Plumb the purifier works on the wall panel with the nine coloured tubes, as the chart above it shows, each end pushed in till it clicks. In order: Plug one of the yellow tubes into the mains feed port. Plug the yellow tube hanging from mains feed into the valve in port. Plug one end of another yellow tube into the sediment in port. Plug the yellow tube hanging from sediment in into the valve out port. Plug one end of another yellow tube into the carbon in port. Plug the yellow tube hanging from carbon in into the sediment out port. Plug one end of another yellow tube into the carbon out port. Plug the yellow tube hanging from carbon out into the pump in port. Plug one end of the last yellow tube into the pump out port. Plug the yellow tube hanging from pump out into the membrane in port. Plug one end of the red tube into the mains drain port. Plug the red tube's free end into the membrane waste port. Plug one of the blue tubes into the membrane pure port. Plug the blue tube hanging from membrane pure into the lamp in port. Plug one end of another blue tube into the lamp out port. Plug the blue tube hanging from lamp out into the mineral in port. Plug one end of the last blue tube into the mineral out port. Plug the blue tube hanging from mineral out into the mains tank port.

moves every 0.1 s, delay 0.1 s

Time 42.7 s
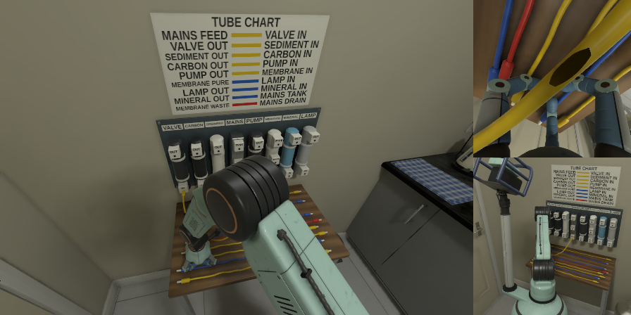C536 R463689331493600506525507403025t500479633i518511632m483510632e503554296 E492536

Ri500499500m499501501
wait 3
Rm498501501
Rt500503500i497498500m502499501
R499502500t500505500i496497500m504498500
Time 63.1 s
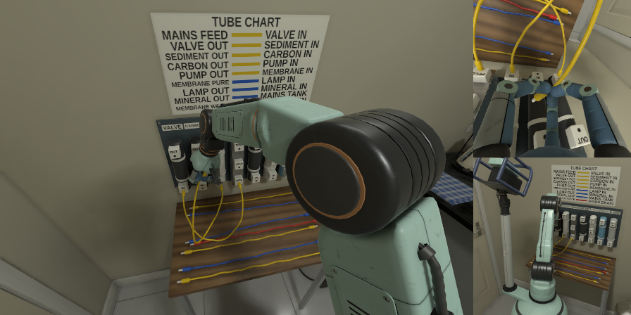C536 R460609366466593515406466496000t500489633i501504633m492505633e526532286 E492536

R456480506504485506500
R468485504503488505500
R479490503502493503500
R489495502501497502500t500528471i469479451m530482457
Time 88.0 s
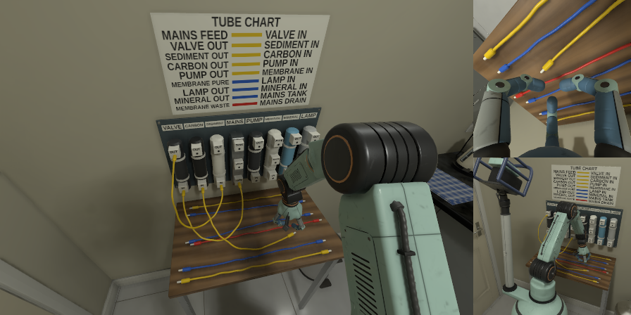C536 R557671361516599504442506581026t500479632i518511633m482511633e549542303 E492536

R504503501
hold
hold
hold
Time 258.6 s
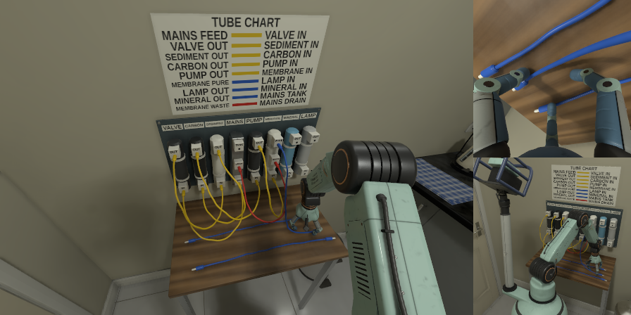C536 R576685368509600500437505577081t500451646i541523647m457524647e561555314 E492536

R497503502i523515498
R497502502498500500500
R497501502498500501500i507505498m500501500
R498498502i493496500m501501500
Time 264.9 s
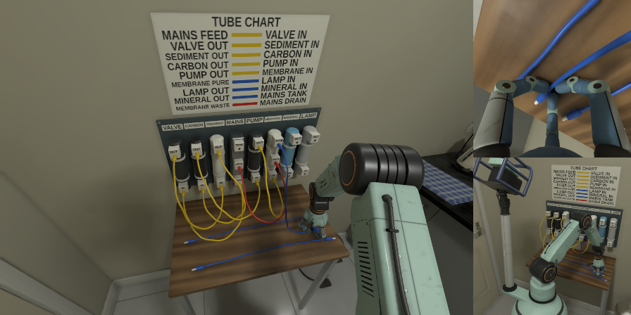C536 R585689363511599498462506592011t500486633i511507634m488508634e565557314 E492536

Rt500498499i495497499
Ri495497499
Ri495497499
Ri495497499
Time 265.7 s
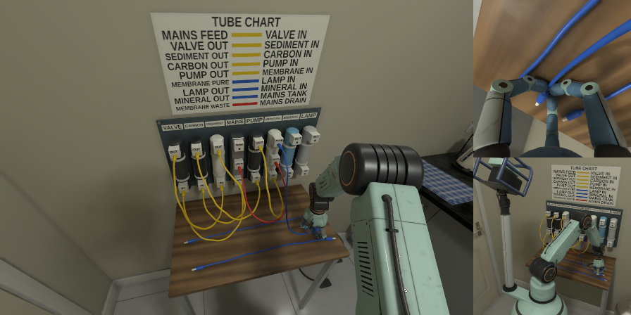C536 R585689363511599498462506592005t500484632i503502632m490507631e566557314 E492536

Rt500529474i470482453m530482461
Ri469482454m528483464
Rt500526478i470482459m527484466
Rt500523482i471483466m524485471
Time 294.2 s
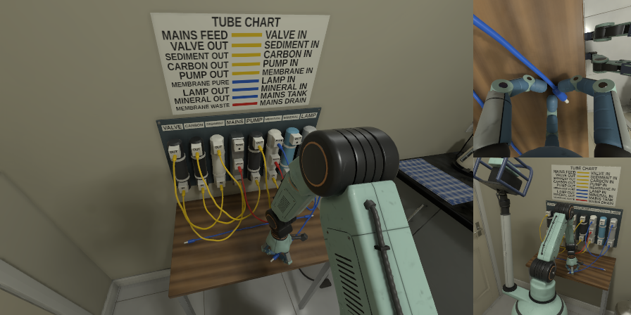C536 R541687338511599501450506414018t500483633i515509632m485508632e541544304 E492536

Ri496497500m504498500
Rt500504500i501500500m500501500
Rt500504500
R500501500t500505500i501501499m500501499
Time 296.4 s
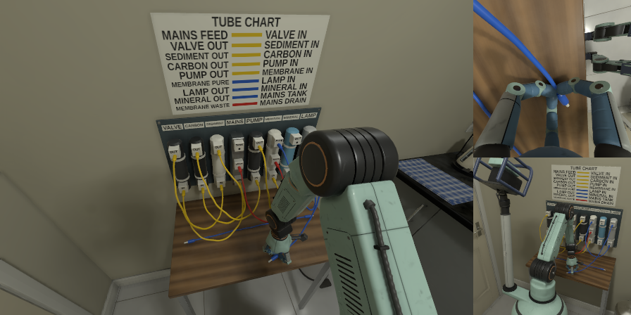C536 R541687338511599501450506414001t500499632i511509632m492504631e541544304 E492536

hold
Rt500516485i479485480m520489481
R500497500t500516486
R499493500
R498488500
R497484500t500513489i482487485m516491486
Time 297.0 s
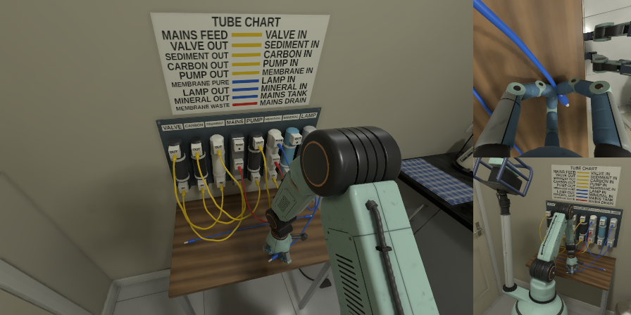C536 R541685338511599501450506414001t500499632i511509632m492504631e541542302 E492536

R496479499
R495476498
R492476494
R490478488
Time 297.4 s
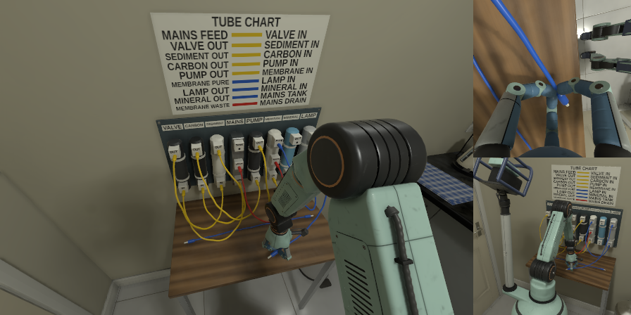C536 R539676337511599501450506414001t500499632i512509632m492504631e541535295 E492536

R493477482
R498474479
R508468479
R519463483t500515487i480486483m518490483
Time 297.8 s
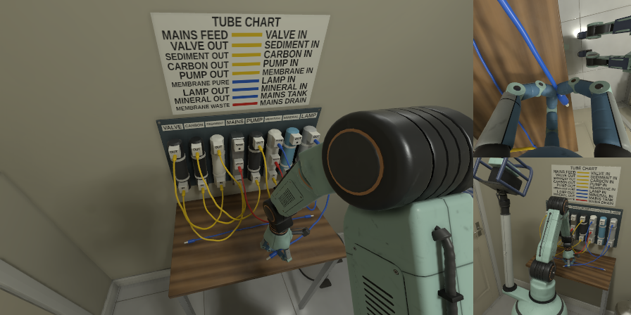C536 R537665329511599501450507414001t500499632i512509632m492504631e542526282 E492536

R531457490t500517484i477484478m521488479
R539453497t500520481i475483474m524487474
R542451502t500522478i472481469m526485470
R543450506t500524475i470480465m528484465
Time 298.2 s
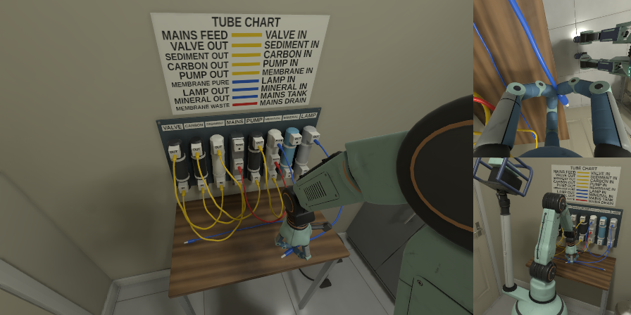C536 R551646326510599501450506414000t500500631i511510631m492505631e549518264 E492536

R542451509499503500500t500525472i469479460m530483460
R541452510500507500500
R540454514501512501500i469478460
R538458518502518502500
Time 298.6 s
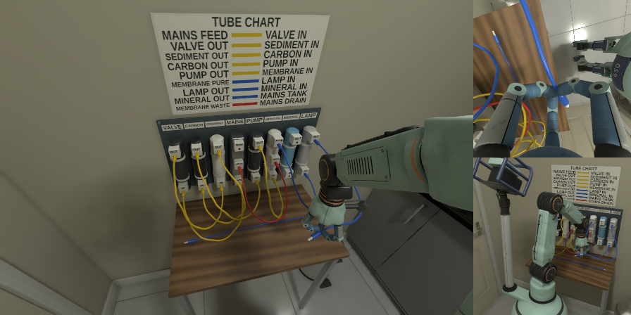C536 R569625329509600501444506417001t500501631i511510631m492505631e551516256 E492536

R534465525502524504500
R528474531503528505500
R520488539503530505500
R512500544504531504500
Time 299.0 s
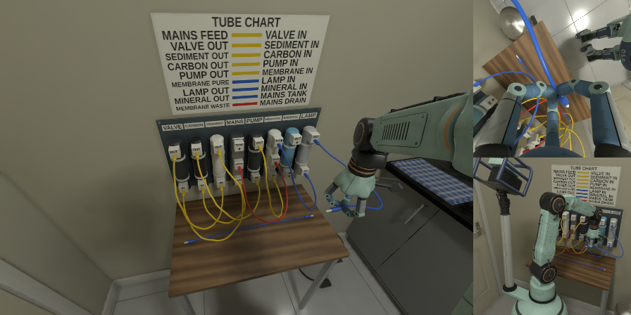C536 R582611341502600503418504444000t500501631i511510631m492505631e555518264 E492536

R503513547504531504500
R495522546504530505500
R490530544504531506500
R487534542505531505500
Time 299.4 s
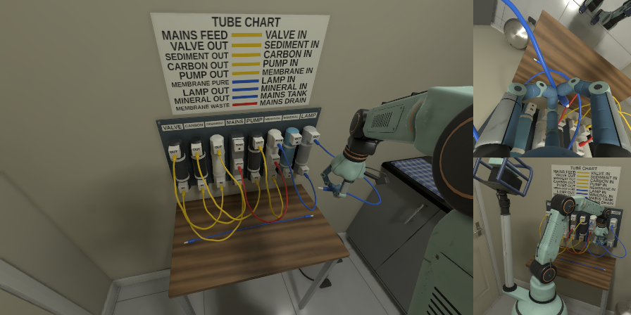C536 R582617361497600507401498487000t500501631i511510631m492505631e560525280 E492536

R485536540505530505500
R482537538504530505500
R482539537504531506500
R482538536505530505500
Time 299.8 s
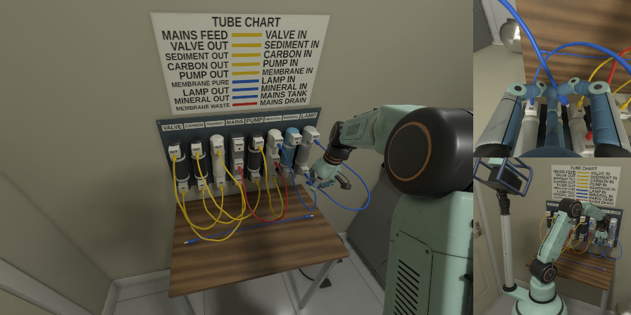C536 R575633378495599514406490532000t500501631i511510631m492505631e561535294 E492536

R483535531505527504500
R485530525504523504500
R489522519503517503500
R493514512502510502500
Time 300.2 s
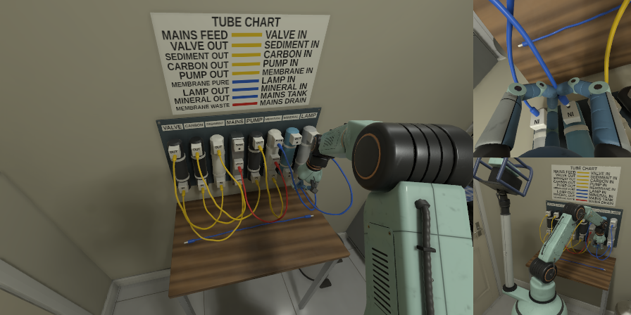C536 R569647391495598521426482564000t500501631i511510631m492505631e560543304 E492536

R496506505501505501500
hold
R500500500501500500500
hold
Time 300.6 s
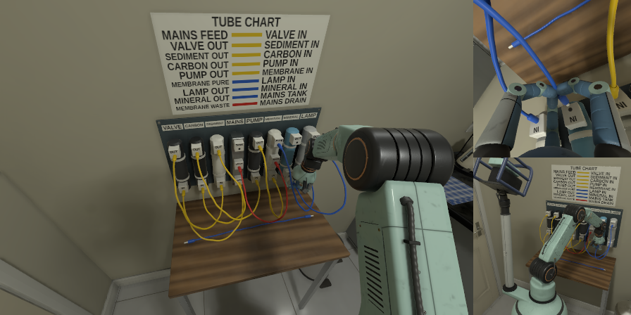C536 R567650393496597523430481569000t500501631i511510631m492505631e559544305 E492536

hold
hold
hold
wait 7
R499498503
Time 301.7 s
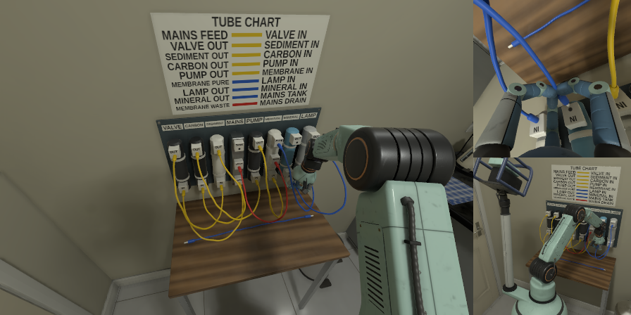C536 R568650393495597523430480569000t500501631i511510631m492505631e559544305 E492536

R499497507
R499498508500501500500
R499499508
R498500507
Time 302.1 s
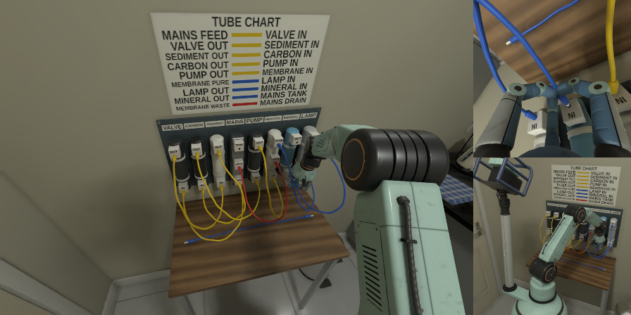C536 R567649396496597523431480570000t500501631i511510631m492505631e559546306 E492536

R498500507
R499500508
R499500509
R498500512
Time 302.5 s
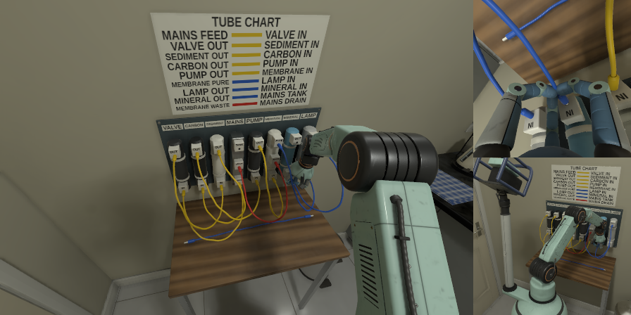C536 R566649399496597523431481570000t500500631i511509631m492505631e559548309 E492536

R497499516
R496500517
R496499519t500526472
R497499517
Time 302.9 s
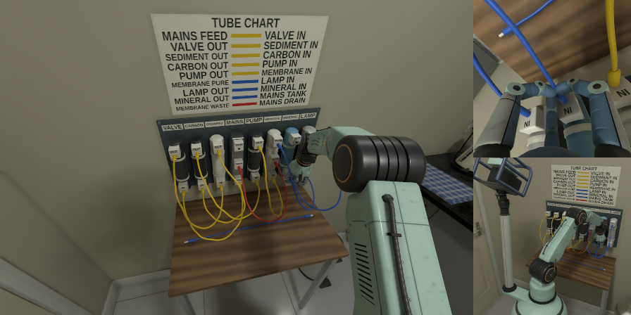C536 R565649403495597522431481570000t500498631i511507631m492503631e559551312 E492536

R498499513
R500499505
R501499498
R501499494
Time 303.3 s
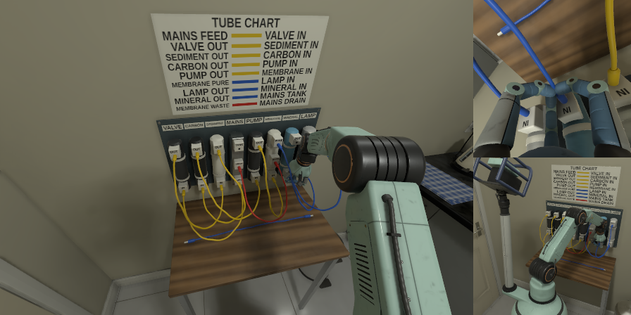C536 R566649402496597523431480569000t500499631i511508632m492503631e559549309 E492536

R501499492
R501499493m530483459
Rt500526471i468479459
Ri468478458
hold
R500499499500500500500m531482458
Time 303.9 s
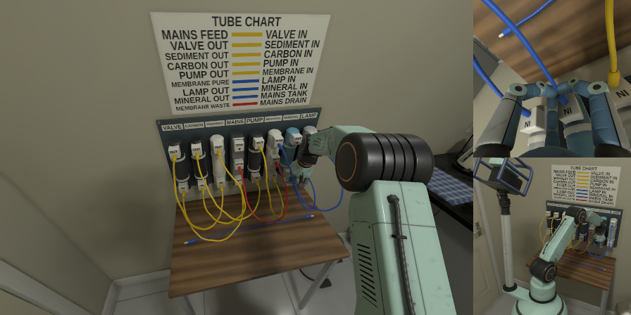C536 R566649400496597523431480570000t500501632i510510632m492505632e559548308 E492536

hold
Ri468478457
hold
R500499499
hold
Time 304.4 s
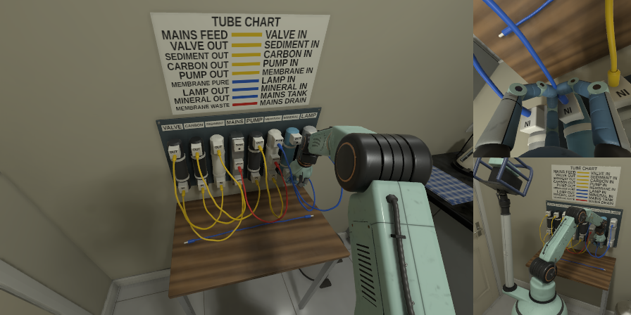C536 R566649401496597523431480570000t500501632i510509632m492505632e559549309 E492536

hold
R500500499
R500500500
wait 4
R500500498t500523473i469479461m529483461
R500500496t500509487i480485479m518489480
R501500495t500488499i498496495m499500496
R501500495499499500500t500479501i507501500m490506501
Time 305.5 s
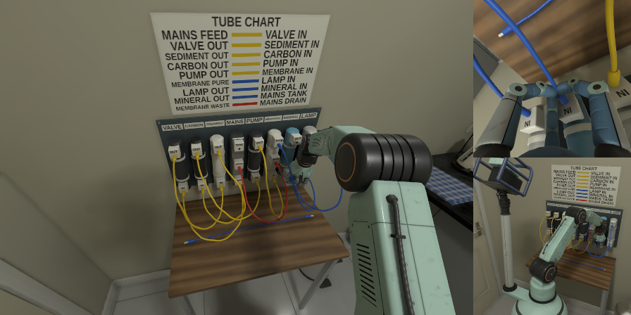C536 R566649401496597524431480570000t500499632i511508632m492504632e559548308 E492536

Rt500478501i507503501
Rt500482502i509502502
Rt500495500i504501501
Rt500502500i501500500
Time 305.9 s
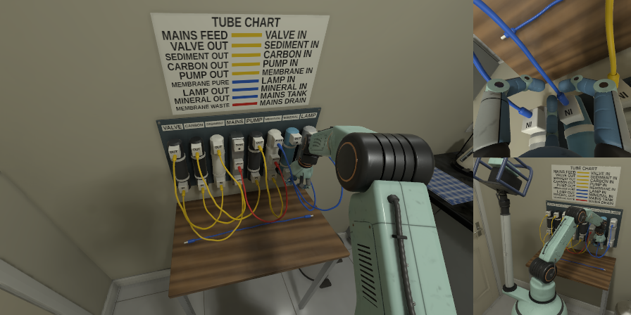C536 R566649400496597523430481569028t500475633i519511633m483510632e559548309 E492536

Ri499500500
hold
R500499499
R500498498
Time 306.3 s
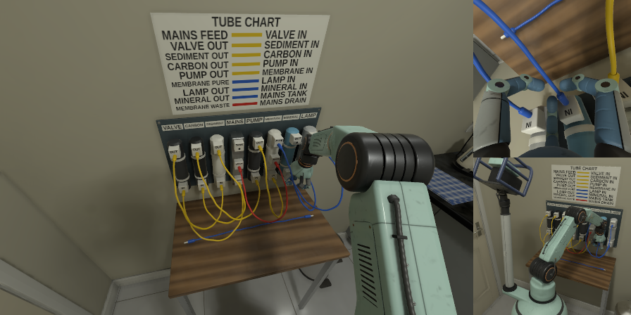C536 R566649400496597523430481569026t500479633i518511633m482510633e559548308 E492536

R501495495
R502491490
R503485486
R503476483
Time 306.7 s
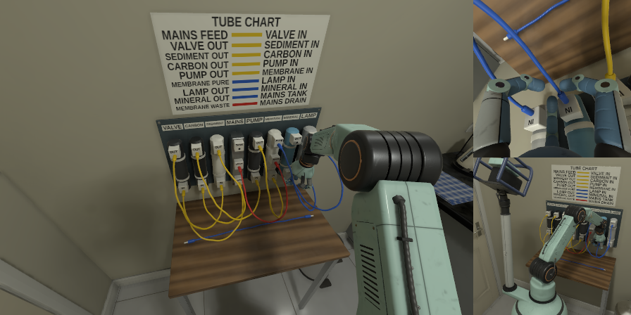C536 R567646397496597523431480569026t500479633i518511633m482510633e559544304 E492536

R503468481
R503461481
R504457482
R504455482
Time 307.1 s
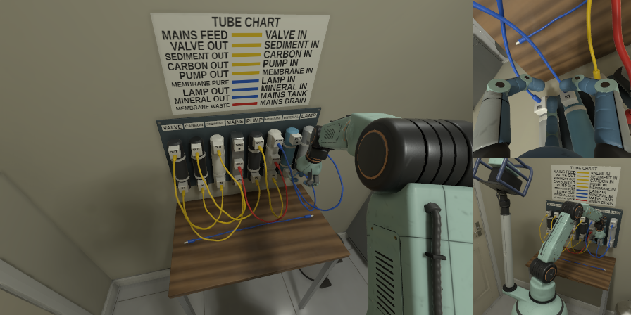C536 R568631389496597523430480569026t500479633i518511633m482510633e558534294 E492536

R506455479499503501500
R509456476499506501500
R516460474499510502500
R526466472499514503500
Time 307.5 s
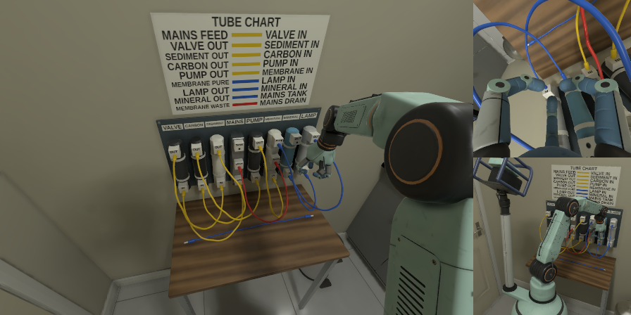C536 R572612379496597523435480573026t500479633i518511633m482510633e558525281 E492536

R537475471499518503500
R547487473499520503500
R553500478498522503500
R556512483498522504500
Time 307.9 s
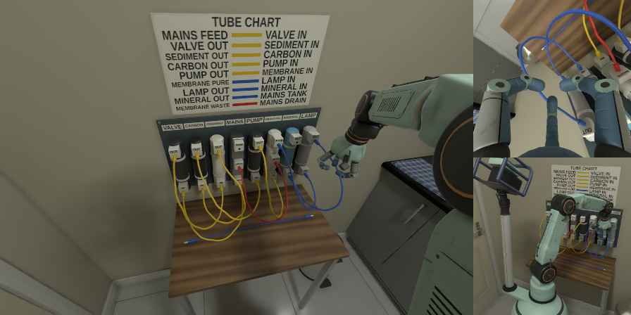C536 R589603368497597524459477588026t500479633i518511633m482510633e561522274 E492536

R557522489499522504500
R556529493499522503500
R552534496499522503500
R548540499499522503500
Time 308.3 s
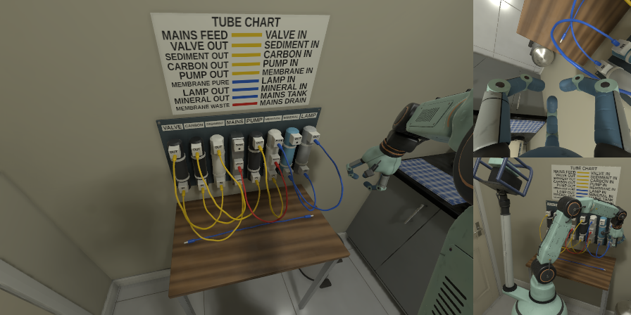C536 R614613363499598522491478597026t500479633i518511633m482510633e571527280 E492536

R544545503499522503500
R539549506499522503500
R532553508499523503500
R524556510499522503500
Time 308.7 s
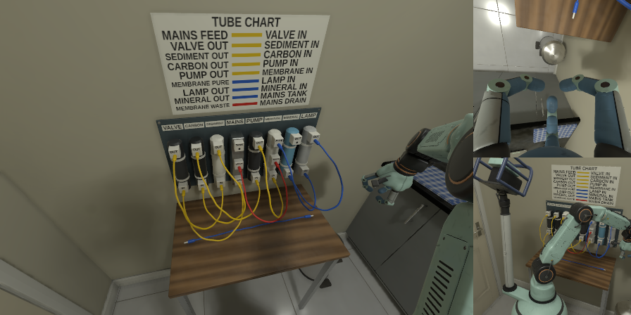C536 R632633364500598520526481595026t500479633i518511633m482510633e584538290 E492536

R515558513500522503500
R505559515500522502500
R493557517499521502500
R480554517499521503500
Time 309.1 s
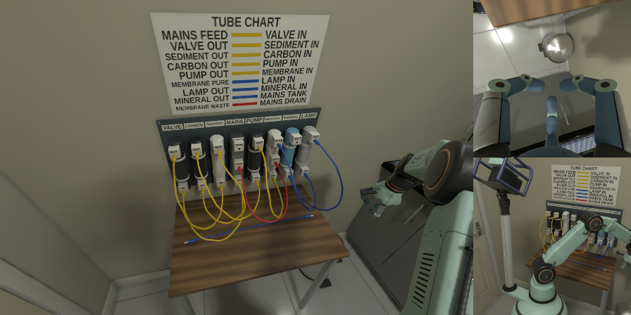C536 R637658370502598518556484581026t500479633i518511633m482510633e591552301 E492536

R470546516500520503500
R464537513500517502500
R462526510500512502500
R463515507501507501500
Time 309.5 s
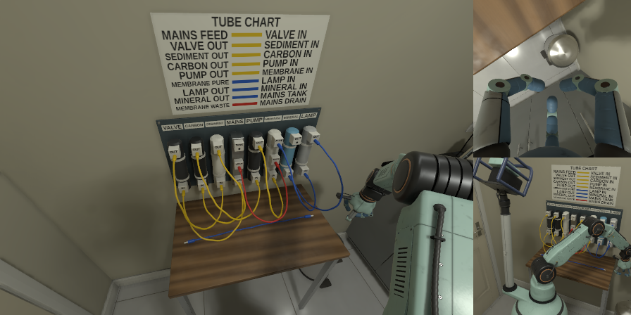C536 R624677375502599516577488563026t500479633i518511633m482510633e587559309 E492536

R464508505500503501500
R465503503500501501500
R466502503
R466502503500500500500
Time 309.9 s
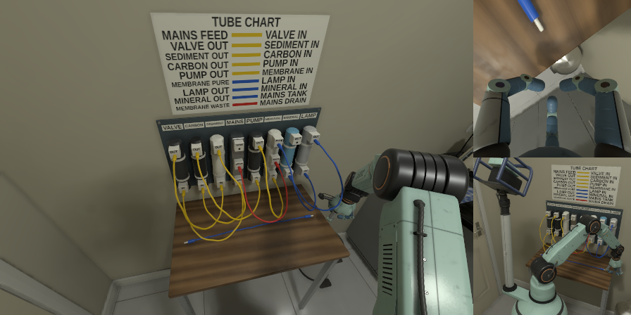C536 R609680378502599516580488559026t500479633i518511633m482510633e579557311 E492536

R467502503
R466502503
R468502502
R472502502
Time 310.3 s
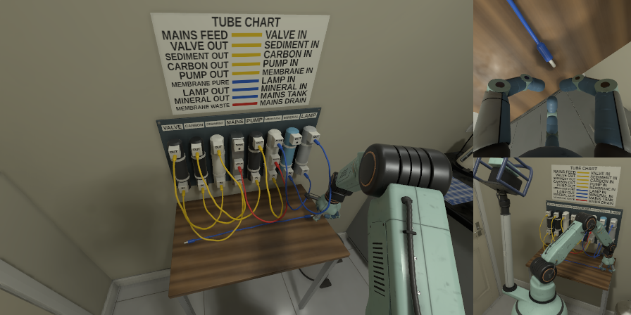C536 R594681379502599517580488559026t500479633i518511633m482510633e571556312 E492536

R478502502
R485501502
R491500501
hold
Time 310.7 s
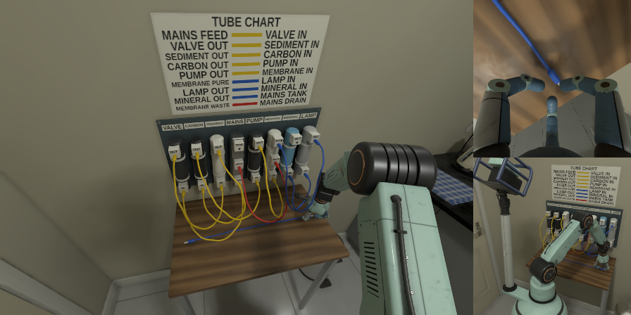C536 R586682379502599516580488559026t500479633i518511633m482510633e568555312 E492536

R499500500
hold
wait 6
R500500499
hold
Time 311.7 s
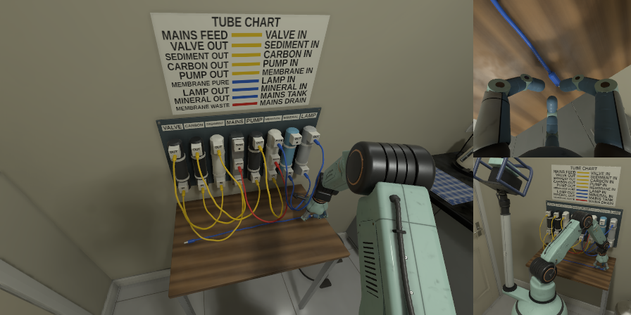C536 R585682379502599516580489559026t500479633i518511633m482510633e568555312 E492536

hold
hold
R495505500
R491510500
R490515500
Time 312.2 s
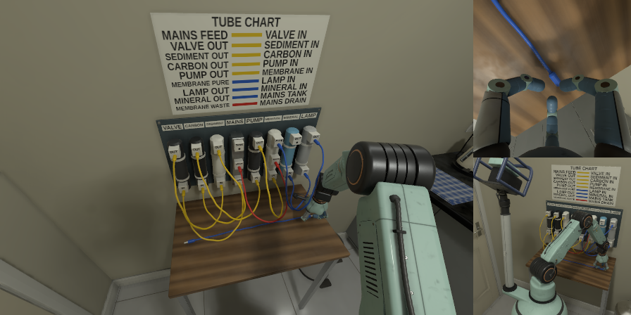C536 R584683379502599516580489559026t500479633i518511633m482510633e567556313 E492536

R493516501
R497514501
R499510501
R499505501
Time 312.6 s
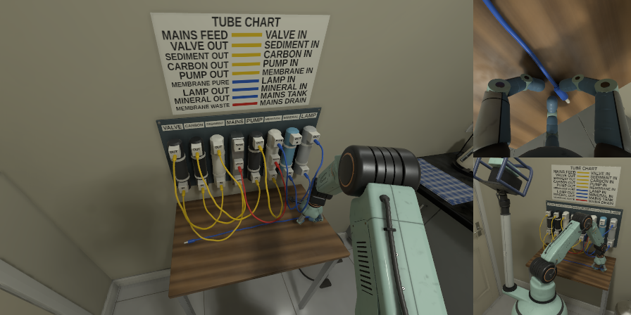C536 R581689379502599516580489559026t500479633i518511633m482510633e567560316 E492536

hold
R500502501
hold
Rt500499502m499500500
hold
Rt500498502
Rt500498502
Rt500503502i496497500m504498500
R501501502t500503501
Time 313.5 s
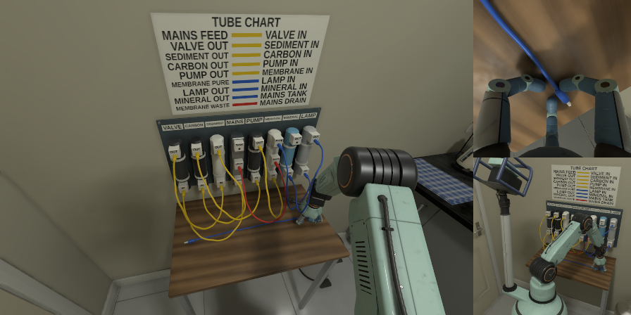C536 R581689380502599516580489559024t500480632i518510633m482510633e567560316 E492536

Rt500504501i496497500m505498500
R501501502t500503500i495498500m505498500
Rt500503501i495498500m504497500
Rt500503501i500501500m500500499
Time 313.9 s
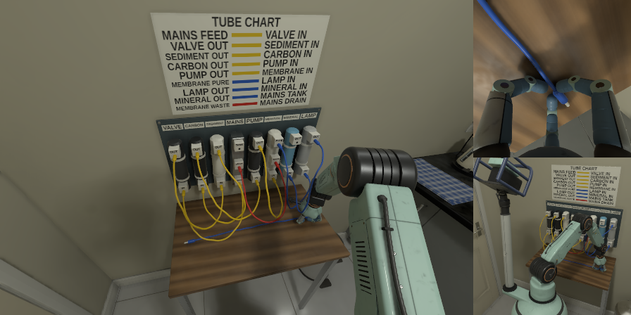C536 R581689380502599516580489559014t500485632i513507633m487507633e567560316 E492536

Rt500504500m500501499
R500502500t500504500
Rt500504500
Rt500504500
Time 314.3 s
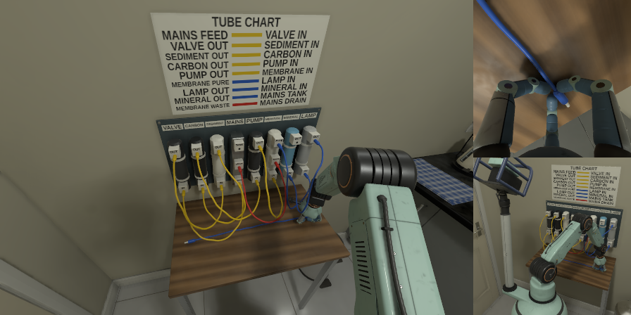C536 R581690380502599516580488559012t500490632i515509633m487508632e567560316 E492536

Rt500504500
Rt500504501
Rt500504501
Rt500504501
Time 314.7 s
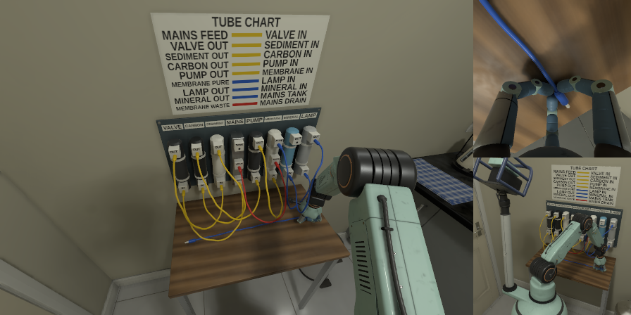C536 R581690380502599516580488559009t500495632i515510633m487508632e567560316 E492536

Rt500505500
Rt500505496i492494494m507496496
Rt500515486i477485480m521487482
Rt500523475i469479463m530482466
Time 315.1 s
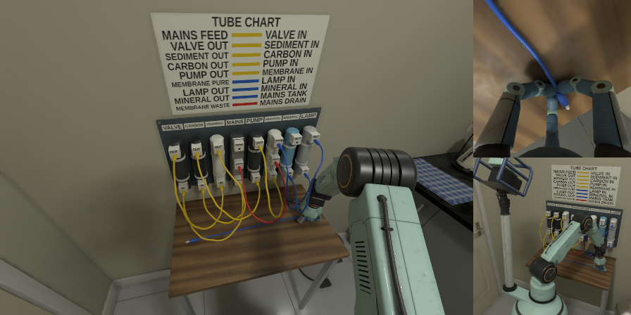C536 R581690380502599516580488559002t500499631i512510632m491505630e567561316 E492536

Rt500521479i472481468m525486473
Rt500518484i475482475m522488478
Rt500514488i479484481m518490483
Rt500512491i483486486m515492488
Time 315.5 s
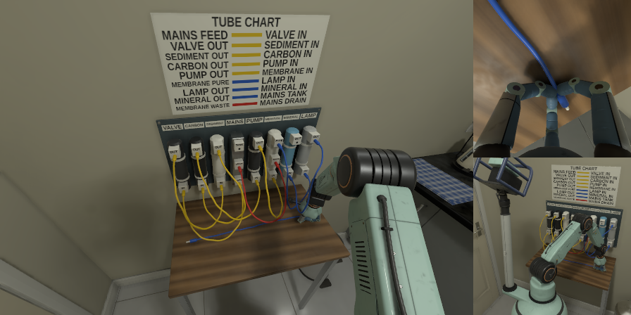C536 R581690380502599516580488559001t500499630i511510631m492504630e567561316 E492536

Ri482486485
Rm515492487
hold
hold
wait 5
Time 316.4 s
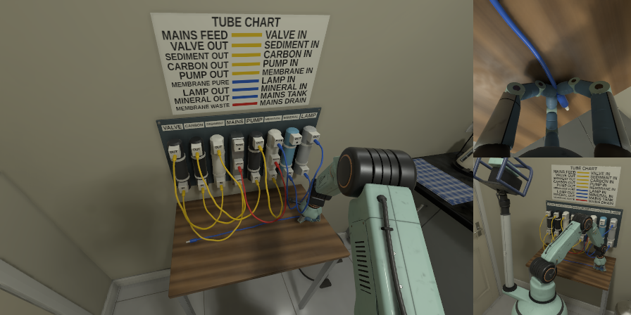C536 R581690380502599516580488559001t500499631i511510632m491504631e567561316 E492536

hold
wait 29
R501498500
R502495499
R506491498
